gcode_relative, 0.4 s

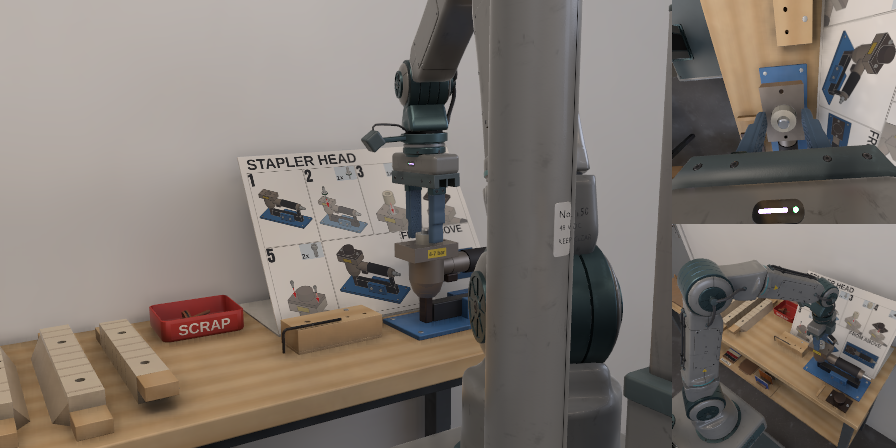R 468 -164 151, -1 0 -100, 100 0 -1, 44. Camera -392 457 355, 87 -47 -18, -48 -88 -3

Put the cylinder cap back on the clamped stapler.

G91 G1 X-26.4 Y-18.6 Z27.6 A0.0 B0.0 C0.0 S71.5
